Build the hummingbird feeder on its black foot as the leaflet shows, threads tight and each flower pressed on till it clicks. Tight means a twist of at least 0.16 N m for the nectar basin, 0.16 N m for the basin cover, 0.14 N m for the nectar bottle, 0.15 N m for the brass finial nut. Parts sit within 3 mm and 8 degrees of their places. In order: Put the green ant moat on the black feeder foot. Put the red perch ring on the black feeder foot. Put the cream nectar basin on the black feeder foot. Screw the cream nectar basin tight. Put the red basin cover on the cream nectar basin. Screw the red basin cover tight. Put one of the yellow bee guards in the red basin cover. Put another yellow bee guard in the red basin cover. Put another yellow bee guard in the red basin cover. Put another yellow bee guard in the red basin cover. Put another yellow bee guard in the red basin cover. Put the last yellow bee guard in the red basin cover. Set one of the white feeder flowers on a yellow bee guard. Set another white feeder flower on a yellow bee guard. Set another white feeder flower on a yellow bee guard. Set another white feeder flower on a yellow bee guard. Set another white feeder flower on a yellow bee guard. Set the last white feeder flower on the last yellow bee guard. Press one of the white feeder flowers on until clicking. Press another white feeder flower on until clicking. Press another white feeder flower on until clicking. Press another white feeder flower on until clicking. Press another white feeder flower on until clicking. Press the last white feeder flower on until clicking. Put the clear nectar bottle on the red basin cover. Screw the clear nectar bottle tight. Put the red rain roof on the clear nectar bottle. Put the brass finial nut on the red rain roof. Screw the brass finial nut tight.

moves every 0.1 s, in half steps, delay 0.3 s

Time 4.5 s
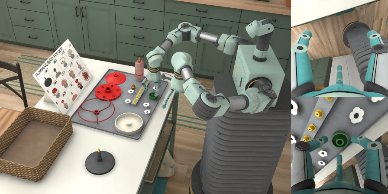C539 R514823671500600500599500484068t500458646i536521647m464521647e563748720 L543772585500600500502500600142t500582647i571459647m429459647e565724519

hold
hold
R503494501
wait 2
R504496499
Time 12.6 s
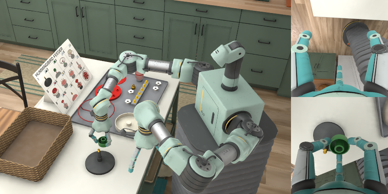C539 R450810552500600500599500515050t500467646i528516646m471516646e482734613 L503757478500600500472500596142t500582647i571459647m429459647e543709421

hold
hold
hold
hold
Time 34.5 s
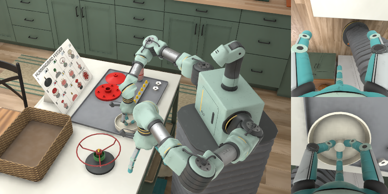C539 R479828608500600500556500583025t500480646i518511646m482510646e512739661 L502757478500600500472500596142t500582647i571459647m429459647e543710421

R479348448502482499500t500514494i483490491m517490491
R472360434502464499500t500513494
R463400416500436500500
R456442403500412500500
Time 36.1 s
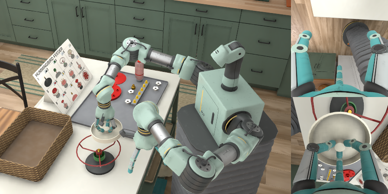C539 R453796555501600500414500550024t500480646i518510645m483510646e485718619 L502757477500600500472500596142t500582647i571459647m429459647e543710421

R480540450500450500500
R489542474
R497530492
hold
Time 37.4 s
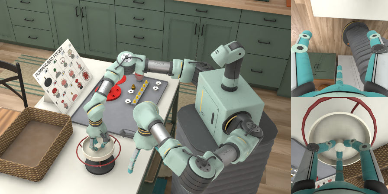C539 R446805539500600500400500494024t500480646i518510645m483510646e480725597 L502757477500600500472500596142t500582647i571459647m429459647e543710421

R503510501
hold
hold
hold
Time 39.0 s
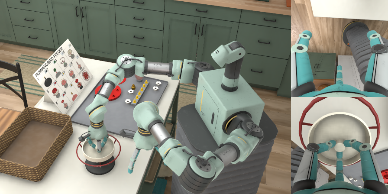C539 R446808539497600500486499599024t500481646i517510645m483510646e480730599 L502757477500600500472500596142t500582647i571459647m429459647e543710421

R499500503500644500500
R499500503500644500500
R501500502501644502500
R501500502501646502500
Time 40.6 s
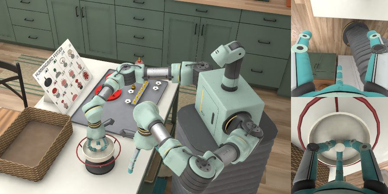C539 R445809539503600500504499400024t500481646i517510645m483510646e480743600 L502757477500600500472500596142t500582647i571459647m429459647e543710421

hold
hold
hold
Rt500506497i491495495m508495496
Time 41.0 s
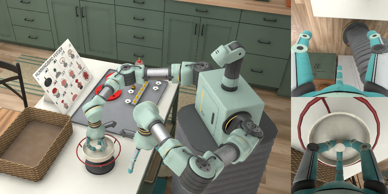C539 R445809539503600499488499401024t500481646i517510645m483510646e480744600 L502757477500600500472500596142t500582647i571459647m429459647e543710421

R503498501t500499500i499500500m501500500
Rt500498500i501501500m499501500
R503496501500496500500t500497500i502501500m498501500
R503496501501488504500t500497500i503502500m497502500
R504498499502472506500t500494500i506503500m494503500
R504498499500436506500t500494501i506503501
R504498499499400504500i504502501
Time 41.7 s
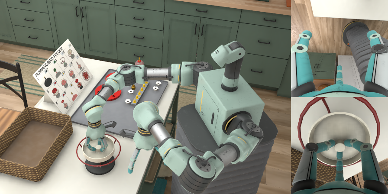C539 R445809539503600499489499401029t500478646i520512645m481512646e480744600 L502758477500600500472500596142t500582647i571459647m429459647e543710421

R502496499499374503500m498501501
R503496501501364502500t500499500
R503496501500360500500t500499500m499500501
R503498501500360500500
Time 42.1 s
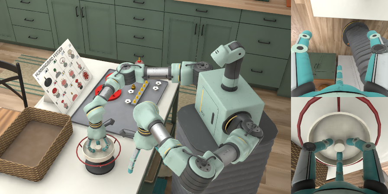C539 R445809539500600500526500404041t500472647i525514646m476514646e480742601 L502757477500600500472500596142t500582647i571459647m429459647e543710421

R503496501500360500500
R503498501500360500500
R503496501500358500500
R503498501500358500500
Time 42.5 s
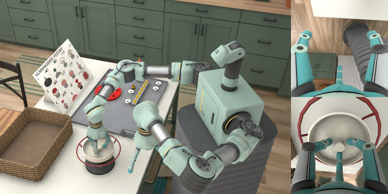C539 R445809539500600500587500451042t500471647i525515646m475515647e480738600 L502757477500600500472500596142t500582647i571459647m429459647e543710421

R503496501500360500500
R503496501500360500500
R503496501500360500500
R503498501500360500500
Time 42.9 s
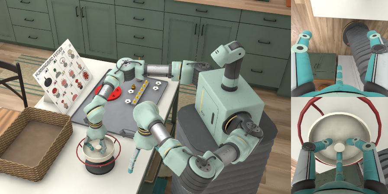C539 R445809539500600500596500528042t500471647i525515646m475514647e479735599 L502757477500600500472500596142t500582647i571459647m429459647e543710421

R503498501498360501500
R503498501500360500500
R503498501500358500500
R503496501500358500500
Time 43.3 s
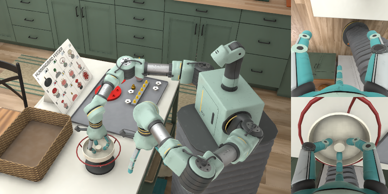C539 R445809539500600500547500588042t500471647i525515646m475514647e479732599 L502757477500600500472500596142t500582647i571459647m429459647e543710421

R503496501500360500500
R503496501500360500500
R503498501500360500500
R502498499500360500500
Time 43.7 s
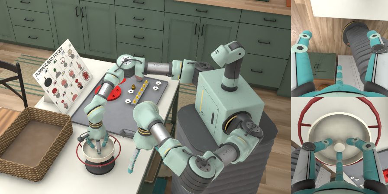C539 R445809539500600500469500595042t500471647i525515646m475514647e479730598 L502757477500600500472500596142t500582647i571459647m429459647e543710421

R503498501500360500500
R503498501500366500500
R503496501500402500500
hold
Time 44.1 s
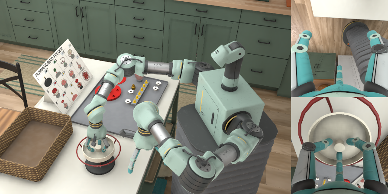C539 R445809539500600500411500545042t500471647i525515646m475514647e480728597 L502757477500600500472500596142t500582647i571459647m429459647e543710421

hold
hold
hold
hold
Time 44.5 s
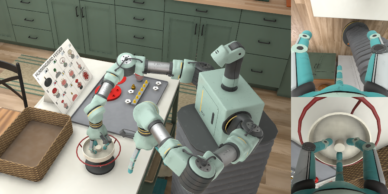C539 R446809539500600500400500494042t500471647i525515646m475514647e480726597 L502757477500600500472500596142t500582647i571459647m429459647e543710421

hold
hold
R503498503
hold
hold
R503498503
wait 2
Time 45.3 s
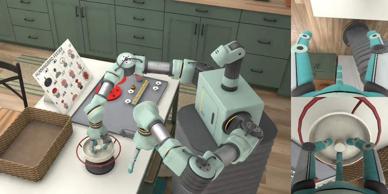C539 R446809539500600500400500494042t500471647i525515646m475514647e480726597 L502757477500600500472500596142t500582647i571459647m429459647e543710421

hold
Rt500508500i493496500m505497500
Rt500510500i491495500
Rt500505500i496498500m505497500
Rt500504500i496497500m505497500
Rt500503499i496497498m504498498
Rt500509497i488493495m510494495
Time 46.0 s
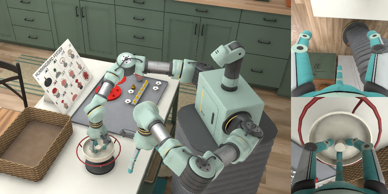C539 R446809539500600500400500494033t500477647i521512647m477513647e480726597 L502757477500600500472500596142t500582647i571459647m429459647e543710421

Rt500514493i482490490m516491491
Rt500511495i486492493m511494494
R501498502500524500500
R501498502500568500500t500509496
R501500502500608500500
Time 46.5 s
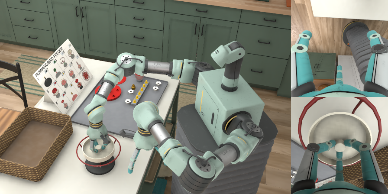C539 R446809539500600500400500494024t500480646i518511646m483510646e480726597 L502758477500600500472500596142t500582647i571459647m429459647e543710421

R501500502500632500500
R501500502500640500500
R501498502500644500500t500511495i485493493m510493495
R501498504500644500500t500513494i483492492m512492494
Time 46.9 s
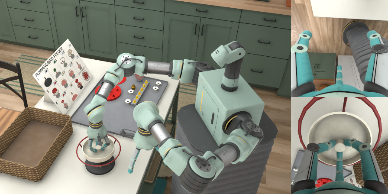C539 R446809539500600500405500531025t500480646i519510646m483510645e480727597 L502757477500600500472500596142t500582647i571459647m429459647e543710421

R501498504500644500500t500514494i482491491m514492493
R503500503500644500500t500515493i481491490m515491492
R503500503501644502500
R503500503500644500500
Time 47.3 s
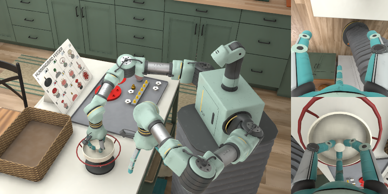C539 R446809539500600500457500590024t500480646i518510646m483509645e480729598 L502758477500600500472500596142t500582647i571459647m429459647e543710421

R503498503500644500500
R501498504500644500500
R503500503502644499500
R503500503500644500500
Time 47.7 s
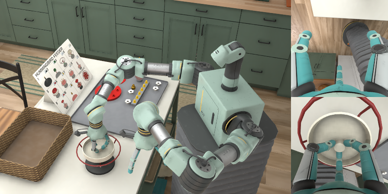C539 R446809539500600500536500593024t500480646i518510646m482509645e479731599 L502758477500600500472500596142t500582647i571459647m429459647e543710421

R503500503500644500500
R503498503500644500500
R503500503500644500500
R503498503500644500500
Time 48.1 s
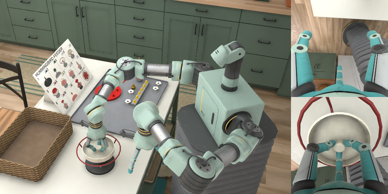C539 R445809539500600500593500538024t500480646i517510646m482509645e479734599 L502758477500600500472500596142t500582647i571459647m429459647e543710421

R503500503500644500500i483489490m516492492
R503500503500644500500
R503500503499644498500
R503500503499644498500
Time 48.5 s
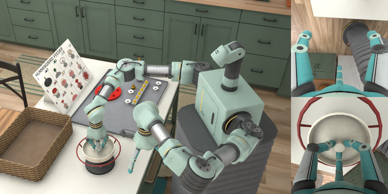C539 R445809539500600500591500458024t500480646i517511646m482509646e479737600 L502758477500600500472500596142t500582647i571459647m429459647e543710421

R503500503500644500500
R503498503500620500500
R503498501500576500500
hold
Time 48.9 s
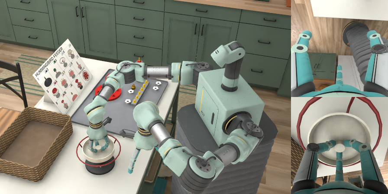C539 R445810539500600500532500405024t500481646i517510646m482510645e480740601 L502758477500600500472500596142t500582647i571459647m429459647e543710421

R503498501
R503498501500502500500
hold
Rt500510495i486492493m512493494
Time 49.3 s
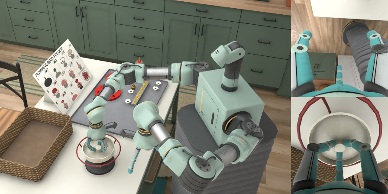C539 R445810539500600500489500401024t500481646i518510646m482510645e480743601 L502758477500600500472500596142t500582647i571459647m429459647e543710421

Rt500504498i495497498m504498498
R503496501t500499500i501500500m499500500
Rt500498500i502501500m498501500
R503494501500498500500t500497500i503501500m497501500
R503496501500488500500t500496500i503502500m497502500
R502496499500472500500t500493500i505503500m494503500
R502498499500436500500m496503501
R502498499500402500500t500496501m497502501
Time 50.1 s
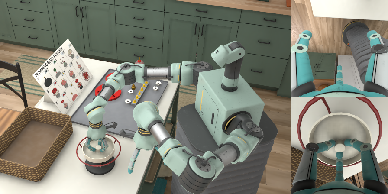C539 R446810539500600500489500401029t500478646i520512646m480512646e480743601 L502758477500600500472500596142t500582647i571459647m429459647e543710421

R503498501500374500500
R503498501500364500500t500499500
R503496501500360500500t500499500
R502496499498360501500
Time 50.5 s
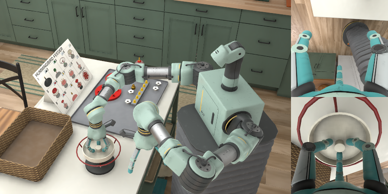C539 R445809539500600500518500402041t500472646i525514646m475514646e480741601 L502757477500600500472500596142t500582647i571459647m429459647e543710421

R503496501500360500500
R503496501498360501500
R503496501500360500500
R503498501500360500500
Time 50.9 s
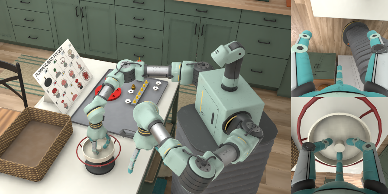C539 R445810539500600500582500442042t500471646i525515646m475515647e479738600 L502757477500600500472500596142t500582647i571459647m429459647e543710421

R503498501500358500500
R503498501500358500500
R503496501498360501500
R501496502498360501500
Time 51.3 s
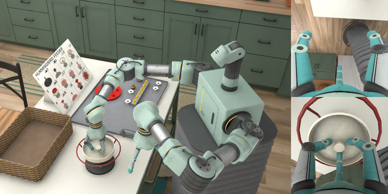C539 R445809539500600500598500518042t500471647i525515646m475515647e479734599 L502757477500600500472500596142t500582647i571459647m429459647e543710421

R503496501500360500500
R503498501500360500500
R502496499500360500500
R503498501500360500500
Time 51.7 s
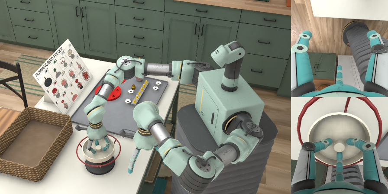C539 R445809539500600500556500583042t500471647i525515646m475515647e479732599 L502758477500600500472500596142t500582647i571459647m429459647e543710421

R503498501500358500500
R503498501500358500500
R503496501498358501500
R503496501500360500500
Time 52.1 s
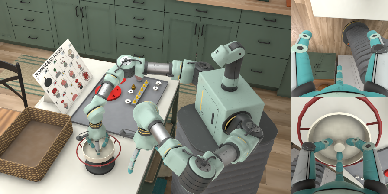C539 R445809539500600500480500598042t500471647i525515646m475515647e479729598 L502758477500600500472500596142t500582647i571459647m429459647e543710421

R503498501500360500500
R503498501500368500500
R503498501500404500500
R503496501500446500500
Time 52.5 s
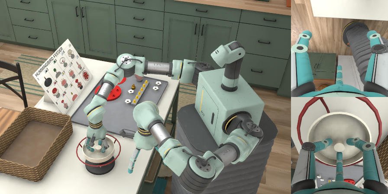C539 R445809539500600500415500553042t500471647i525515646m475515647e480728597 L502758477500600500472500596142t500582647i571459647m429459647e543710421

hold
hold
hold
R503498501
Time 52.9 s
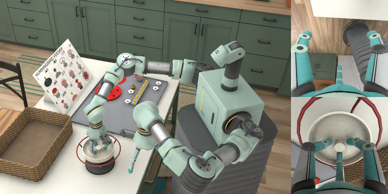C539 R445810539500600500400500496042t500471647i525515646m475515647e480727597 L502758477500600500472500596142t500582647i571459647m429459647e543710421

Rt500508500i493496500m504497500
Rt500510500i491495500
Rt500505500i496497500m505497500
Rt500505500i496497500m505497500
Rt500500499i500499500m505498500
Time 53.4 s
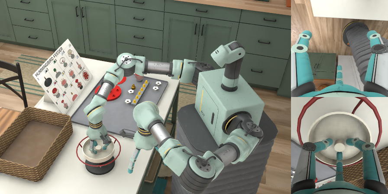C539 R445809539500600500400500493037t500474647i523513647m476514647e480726597 L502757477500600500472500596142t500582647i571459647m429459647e543710421

Rt500504498i496497498m503498498
Rt500507497i491495496m507496496
Rt500511496i487492493m511494494
R503498501500524500500t500511496i486492493
R503498501500568500500
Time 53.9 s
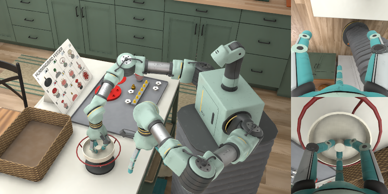C539 R445810539500600500400500493026t500479646i518511646m482510646e480726597 L502758477500600500472500596142t500582647i571459647m429459647e543710421

R501498502500610500500m510494495
R501500502500634500500m510493495
R501500502500640500500
R501500502501642502500
R501498502501644502500t500511495i485492493m512493494
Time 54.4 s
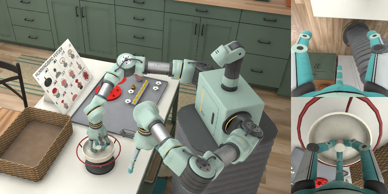C539 R446810539500600500403500522025t500480646i518510646m483510646e480727597 L502757477500600500472500596142t500582647i571459647m429459647e543710421

R501498502501644502500t500513494i484491491m514492492
R501498502500644500500t500515493i482490490m516491491
R503498501500644500500
R501498502500644500500
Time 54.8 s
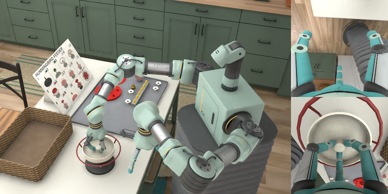C539 R445810539500600500448500585024t500480646i517510646m482510646e479729597 L502757477500600500472500596142t500582647i571459647m429459647e543710421

R503498501500644500500
R501498502500644500500
R503498503500644500500t500512495i484490492m514492493
R503498503500644500500t500514494i483489490m516491492
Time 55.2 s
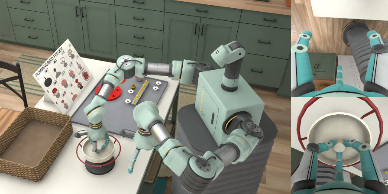C539 R445810539500600500527500596024t500480646i517510646m482510645e479731598 L502758477500600500472500596142t500582647i571459647m429459647e543710421

R503498503500644500500
R501500502500644500500
R503500501500644500500t500512495i485491492m513493494e499530498 Le498502501
R503500501500644500500t500513494i483489491m515492492
